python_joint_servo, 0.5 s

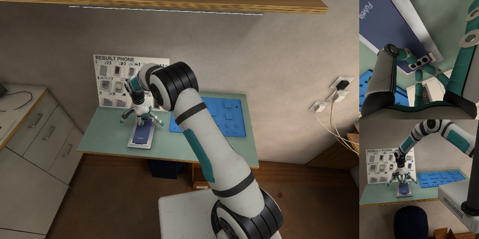R joints -25 54 77 0 49 39, 644 269 30, 0 0 -100, 97 -25 0, 26, tips 0 -21 133, 112 -36 129, 12 17 133, -13 16 133, -113 -36 129. Torso joints 818. Base. Camera 17 176 817, 60 -11 -80, -17 -99 0
arm.servo_j([-0.431, 0.950, 1.336, -0.004, 0.856, 0.688])
arm.gripper.move(0.026)
arm.move_thumb(0.000, -0.021, 0.133)
arm.move_index(0.112, -0.036, 0.129)
arm.move_middle(0.012, 0.017, 0.133)
arm.move_ring(-0.013, 0.016, 0.133)
arm.move_little(-0.113, -0.036, 0.129)
torso.move(0.818)
base.move(0.000, 0.000, 0.000)

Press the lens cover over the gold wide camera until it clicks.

arm.servo_j([-0.421, 0.973, 1.295, -0.034, 0.844, 0.698])
arm.move_index(0.112, -0.037, 0.129)
arm.move_ring(-0.012, 0.016, 0.133)
